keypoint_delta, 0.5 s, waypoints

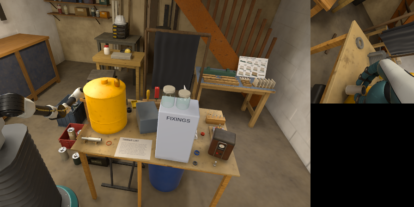R -481 971 1297, 42 88 -21, 45 0 89, 15, tips 15 32 124, 24 61 125, 6 62 125, -10 43 56, -22 42 51. Base. Camera 1038, 3 57 82, 100 -5 0

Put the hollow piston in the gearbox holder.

R461402479497512545481509520t501513496i499494498m500494498r500500500l500500500 B500500500
